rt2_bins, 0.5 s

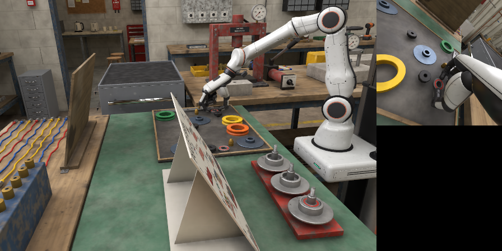R 538 -265 12, -1 1 -100, 100 -3 -1, 18, tips 24 39 154, 24 94 156, 9 62 94, -14 58 84, -30 58 76. Base. Camera 854 1090 501, -12 -92 -37, -99 14 -3

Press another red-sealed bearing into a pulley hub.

0 126 153 173 128 128 128 249 128 128 128 128 128 128 128 129 126 127 130 126 128 129 126 128 128 128
